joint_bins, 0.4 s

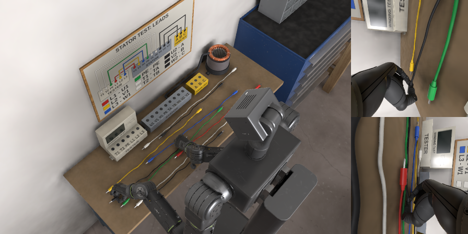R joints -3 6 -42 95 -49 -64 14, 427 -87 853, 30 -62 -73, 90 44 0, 4, tips 14 27 91, 15 51 92, 5 36 62, -8 34 55, -18 33 50. L joints -12 13 -3 105 -31 -53 -2, 438 347 878, 10 68 -73, -99 14 0, 2, tips 15 -29 91, 15 -49 92, 5 -39 53, -9 -37 47, -18 -35 43. Torso joints 877. Base. Camera -103 523 2383, 37 -38 -85, -72 -70 1

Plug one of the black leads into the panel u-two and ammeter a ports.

128 128 128 137 131 122 121 0 130 141 119 131 115 118 128 128 126 128 128 126 128 128 127 128 128 128 128 128 128 128 0 128 128 128 128 128 128 128 128 128 128 128 128 128 128 128 128 128 128 128
